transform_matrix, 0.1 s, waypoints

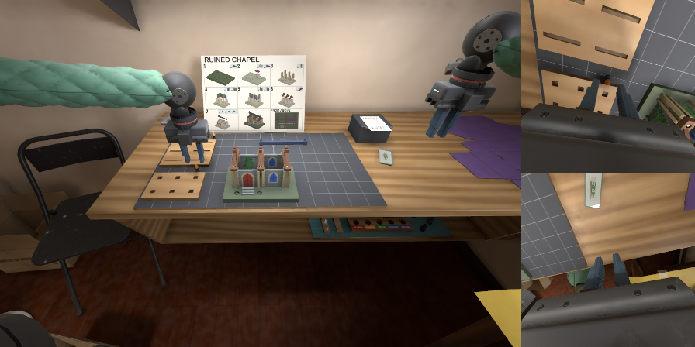R 728 -319 182, 0 0 -100, 22 -98 0, 19. L 622 336 66, 0 0 -100, 25 -97 0, 32. Camera 144 19 463, 74 17 -65, 22 -98 0
right matrix: 0.976 0.217 0.001 0.728 0.217 -0.976 -0.002 -0.319 0.000 0.002 -1.000 0.182; gripper: 0.019
left matrix: 0.967 0.255 0.003 0.622 0.255 -0.967 0.001 0.336 0.003 0.000 -1.000 0.066; gripper: 0.032

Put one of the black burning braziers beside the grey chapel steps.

right matrix: 0.974 0.224 0.008 0.728 0.224 -0.974 -0.002 -0.318 0.008 0.004 -1.000 0.182
left matrix: 0.967 0.254 0.004 0.620 0.254 -0.967 0.002 0.336 0.004 -0.001 -1.000 0.050
